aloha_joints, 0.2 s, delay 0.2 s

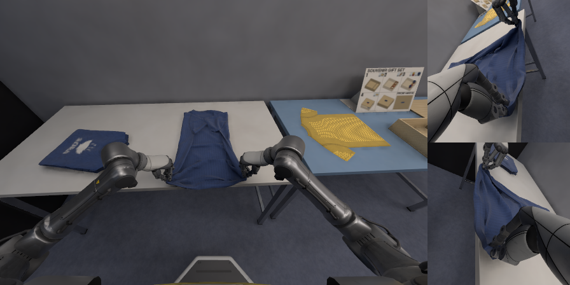R joints 17 37 -27 132 52 -83 -6, 485 -144 79, 0 0 -100, 45 89 0, 0, tips 17 44 135, 26 55 136, 5 53 136, -11 51 131. L joints 11 46 -25 137 51 -76 1, 467 203 78, 0 0 -100, -58 82 0, 0, tips 17 -43 135, 26 -56 136, 4 -53 135, -12 -51 131. Torso joints 746. Base. Head 0 46. Camera 134 1 646, 69 0 -72, 0 -100 0
[0.185, 0.812, -0.434, 2.386, 0.897, -1.330, 0.011, 0.00, 0.017, -0.043, 0.135, 0.026, -0.056, 0.136, 0.004, -0.053, 0.135, -0.012, -0.051, 0.131, 0.291, 0.638, -0.476, 2.312, 0.902, -1.447, -0.102, 0.00, 0.017, 0.044, 0.135, 0.026, 0.055, 0.136, 0.005, 0.053, 0.136, -0.011, 0.051, 0.131, 0.746, 0.000, 0.000, 0.000, 0.002, 0.804]

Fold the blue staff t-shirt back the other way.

[0.249, 0.822, -0.471, 2.363, 1.052, -1.326, -0.170, 0.00, 0.023, -0.083, 0.113, 0.019, -0.031, 0.124, 0.006, -0.044, 0.129, -0.012, -0.052, 0.131, 0.354, 0.653, -0.520, 2.288, 1.051, -1.449, -0.261, 0.00, 0.023, 0.084, 0.113, 0.019, 0.032, 0.124, 0.006, 0.040, 0.128, -0.011, 0.052, 0.131, 0.746, 0.000, 0.000, 0.000, 0.003, 0.804]
